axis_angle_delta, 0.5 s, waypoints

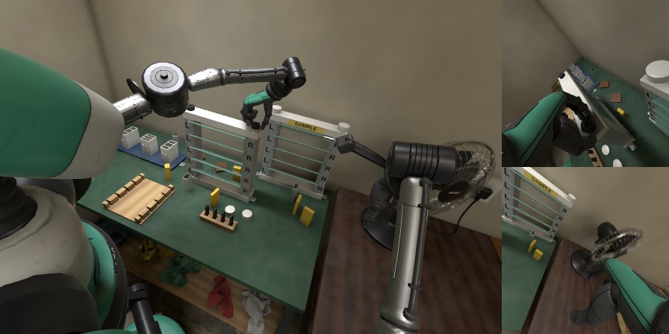R 599 -174 361, 1 -3 -100, 96 27 1, 66, tips 15 6 125, 23 87 126, 6 87 126, -10 40 66, -21 39 60. L 617 281 343, 0 -1 -100, 37 -93 1, 34, tips 15 -22 124, 24 -71 125, 6 -71 125, -10 -41 66, -21 -39 59. Base. Camera 159 -281 721, 50 61 -62, 82 -57 10

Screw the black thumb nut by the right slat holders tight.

right position: -0.1 0.0 0.0; gripper: 6.5; thumb: 0.0 0.0 0.0; index: 0.0 0.0 0.0; middle: 0.0 0.0 0.0; ring: 0.0 0.0 -0.1; little: 0.0 0.0 0.0
left position: 0.0 0.0 0.2; rotation: 0.09 -0.36 0.93 0.9; gripper: 3.2; thumb: 0.0 -0.2 0.0; index: 0.0 0.3 0.0; middle: 0.0 0.3 0.0; ring: 0.0 0.0 0.0; little: 0.0 0.0 0.0
base: 0.0 0.0 0.0
